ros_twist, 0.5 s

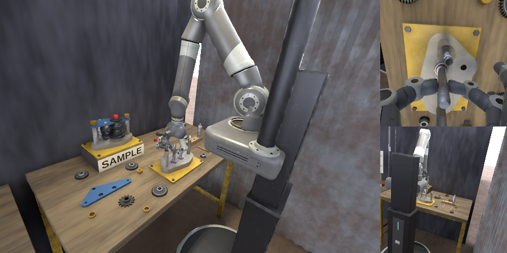R 390 65 109, 5 0 -100, 100 1 5, 11, tips 0 -20 157, 30 94 176, 0 15 160, -30 94 176. Base. Camera -159 665 589, 56 -74 -37, -77 -63 9

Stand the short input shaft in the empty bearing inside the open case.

twist: {linear: {x: 0.000, y: 0.000, z: -0.005}, angular: {x: 0.00, y: 0.00, z: 0.00}}
gripper: {position: 0.014}
thumb: {thumb_x: 0.000, thumb_y: -0.016, thumb_z: 0.007}
index: {index_x: 0.000, index_y: 0.000, index_z: 0.000}
middle: {middle_x: 0.000, middle_y: 0.026, middle_z: 0.012}
ring: {ring_x: 0.000, ring_y: 0.000, ring_z: 0.000}
cmd_vel: {linear: {x: 0.000, y: 0.000}, angular: {z: 0.000}}
